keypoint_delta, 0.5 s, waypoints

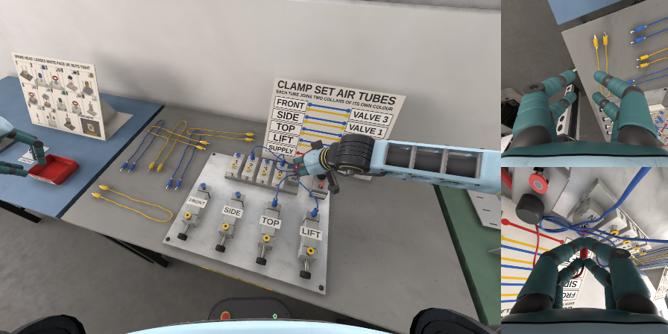R 165 479 385, -22 82 53, -91 2 -41, 0, tips 19 -5 131, 19 6 132, -19 6 133, -19 -10 133. L -552 376 304, 12 99 -8, 55 0 83, 25, tips 19 20 131, 19 -20 131, -19 -20 131, -19 20 131. Base. Head -1 52. Camera 610, 0 79 62, 100 0 0

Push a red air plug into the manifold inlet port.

R499522499501499500501499501t500514492i500477487m500476486r500525487 L500500500t500500500i500500501m500500501r500500501 B500500500
